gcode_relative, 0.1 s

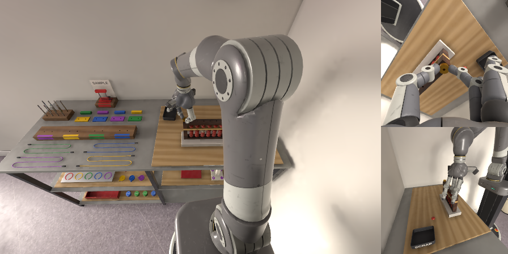R 562 92 215, 0 1 -100, 85 52 1, 19, tips 0 -23 175, 30 105 172, 0 19 177, -30 98 176. Base. Camera 17 146 774, 65 -10 -76, -15 -99 0

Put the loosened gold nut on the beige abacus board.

G91 G1 X0.0 Y0.0 Z0.0 A0.1 B0.0 C10.8 S3.6
